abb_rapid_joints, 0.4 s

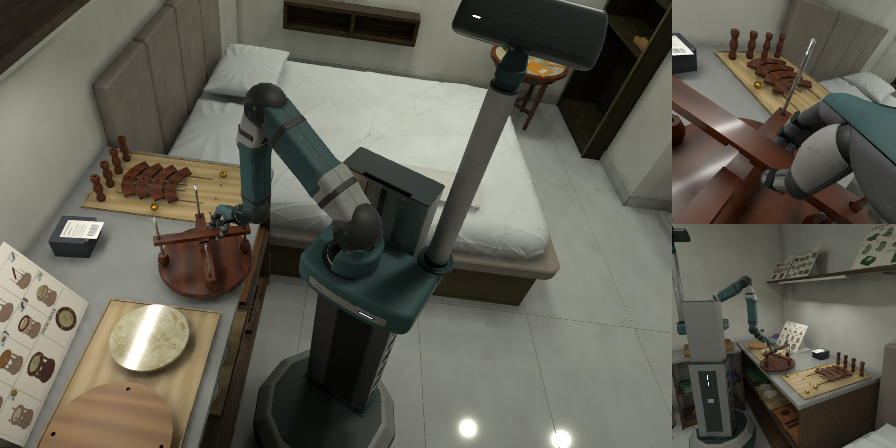R joints 98 53 127 -45 32, 27 -481 934, 29 -25 -92, -54 -84 5, 24, tips 15 26 124, 24 66 126, 7 65 125. Torso joints 811. Base. Camera 759 291 2048, -63 -31 -71, -53 84 11
MoveAbsJ [97.6,53.0,127.1,-45.1,32.3], vmax, fine, tool0;
g_MoveTo 24.2;
Set_thumb [14.8,26.2,124.3];
Set_index [23.9,66.2,125.7];
Set_middle [7.0,64.7,125.1];
Set_torso [811.2];
Set_base [0.0,0.0,0.0];

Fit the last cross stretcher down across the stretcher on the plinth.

MoveAbsJ [97.3,54.6,126.3,-46.0,32.1], vmax, fine, tool0;
g_MoveTo 8.8;
Set_thumb [12.8,56.3,113.3];
Set_index [22.0,49.3,120.8];
Set_middle [6.1,53.5,120.8];
